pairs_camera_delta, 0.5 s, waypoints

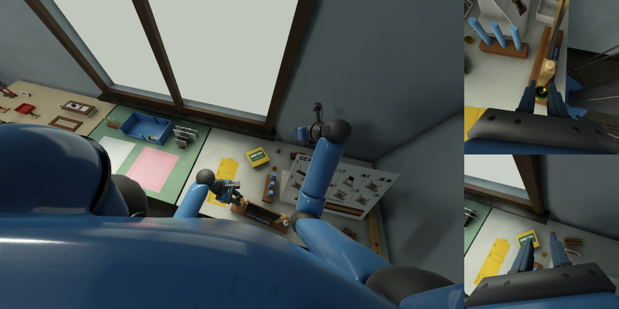R 279 -97 681, -14 -13 98, 97 -20 11, 33. L 31 215 737, 60 55 58, -30 83 -47, 25. Base. Camera 868, 0 -50 -87

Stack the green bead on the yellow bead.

R: position x=+0 y=+0 z=-1 | L: position x=+0 y=+20 z=+35 rotation rx=+0.3 ry=-0.4 rz=+0.5 grip=-5 | base forward=+0 left=+0 turn_left=+0.0
